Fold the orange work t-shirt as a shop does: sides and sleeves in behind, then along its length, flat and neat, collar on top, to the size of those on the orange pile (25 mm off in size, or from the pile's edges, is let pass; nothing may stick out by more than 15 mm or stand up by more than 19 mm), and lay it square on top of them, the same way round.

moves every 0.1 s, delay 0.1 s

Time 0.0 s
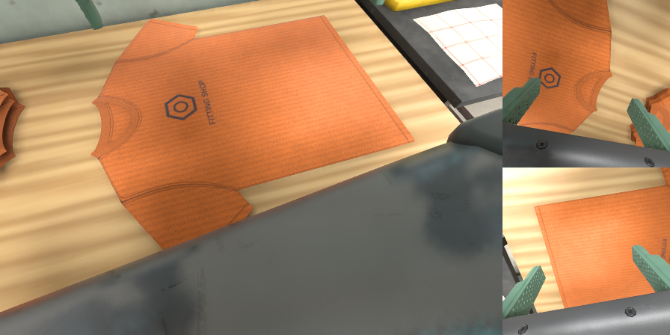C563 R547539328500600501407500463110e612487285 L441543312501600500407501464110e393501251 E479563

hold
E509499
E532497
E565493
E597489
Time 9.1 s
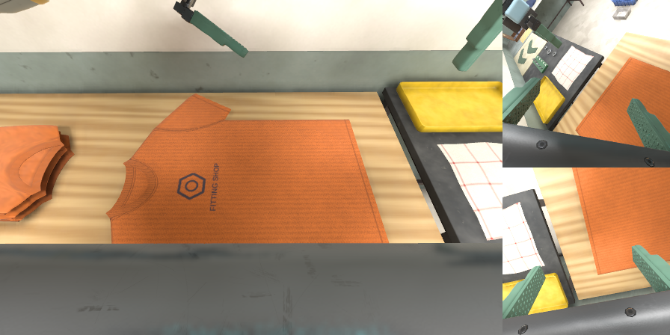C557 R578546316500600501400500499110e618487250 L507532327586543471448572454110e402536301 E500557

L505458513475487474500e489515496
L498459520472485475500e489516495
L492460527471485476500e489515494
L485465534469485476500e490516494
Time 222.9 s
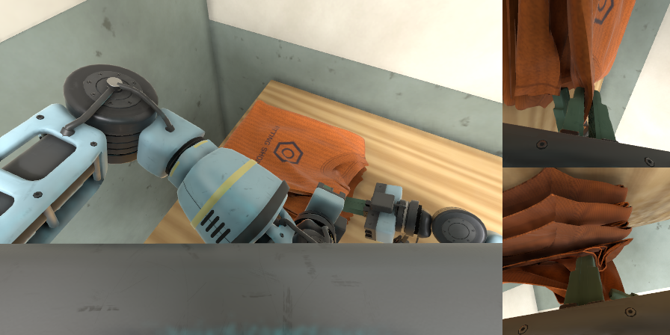C557 R545625308421543543452500412000e632589221 L539611305542552574526415546007e455557305 E500557

R500503500
hold
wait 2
R500501500
R500503500
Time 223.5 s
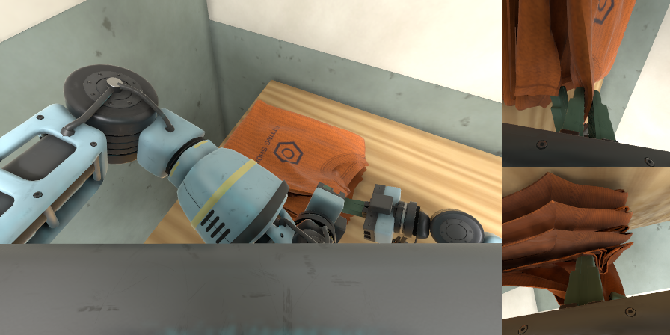C557 R545626308421543543452500412000e631589221 L539612305542552574526415546007e455557305 E500557

hold
hold
R501501501
R502501502
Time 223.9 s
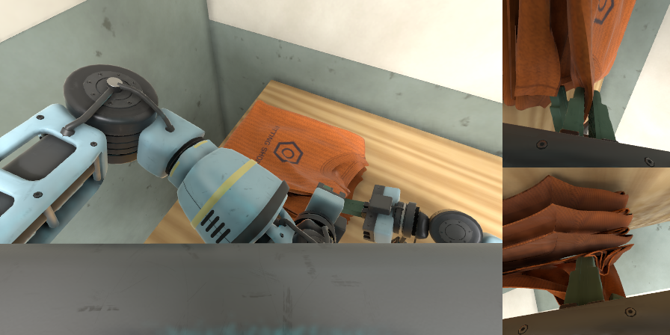C557 R545627308421543543452500412000e631590221 L539612305542552574526415546007e455557305 E500557

R502501504
R503501506
R503501507
R503501507
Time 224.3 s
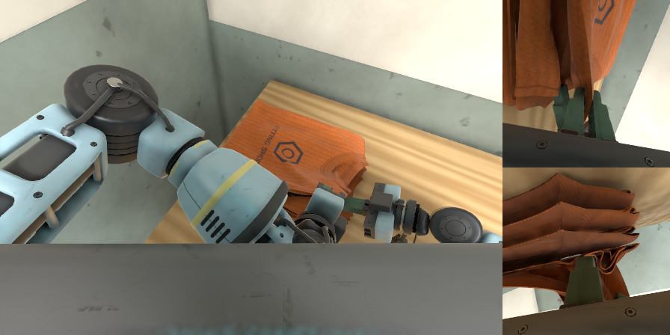C557 R546627309421543543452500412000e631590222 L539612305542552574526415546007e455557305 E500557

R503501506
R503501507500500500500
R503501507
R503501506
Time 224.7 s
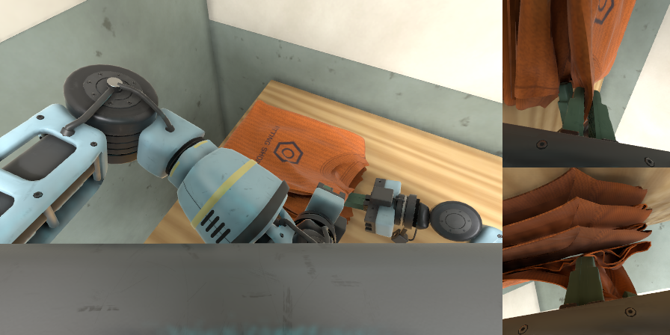C557 R547627312420542543452500412000e630591223 L539612305542552574526415546007e455557305 E500557

R503501505
R502501504
hold
hold
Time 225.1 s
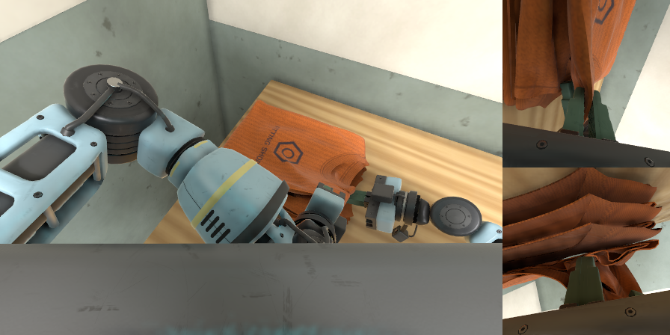C557 R548627314420542543452500412000e630592224 L539612305542552574526415546007e455557305 E500557

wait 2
R501501502
R501501504
R502500505
R502500505
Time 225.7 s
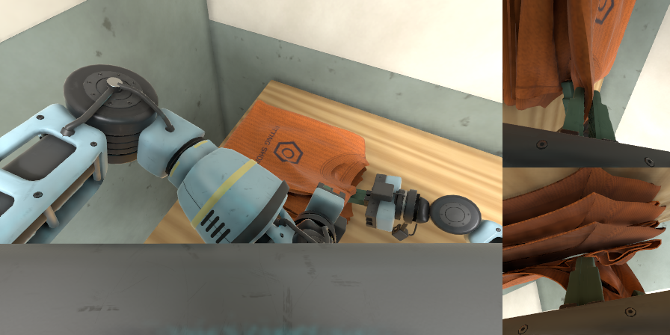C557 R548627315420542543452500412000e629592225 L539612305542552574526415546007e455557305 E500557

R502501505
R501501504
R501500502
hold
